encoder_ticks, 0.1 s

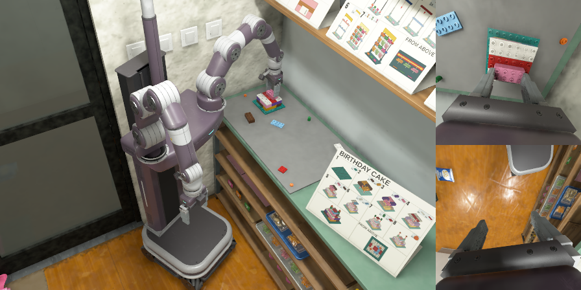R joints 14 8 33 120 0 19 -14, 325 -255 965, 0 0 -100, 0 100 0, 94. L joints 81 38 24 87 0 30 -14, 128 609 910, 0 2 -100, -92 39 0, 57. Torso joints 754. Base. Camera 977 -924 2231, -44 56 -70, 79 61 -2
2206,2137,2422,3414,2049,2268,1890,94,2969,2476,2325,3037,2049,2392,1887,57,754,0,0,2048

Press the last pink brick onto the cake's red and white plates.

2207,2136,2421,3414,2049,2269,1888,94,2968,2473,2324,3039,2045,2397,1891,72,754,0,0,2048
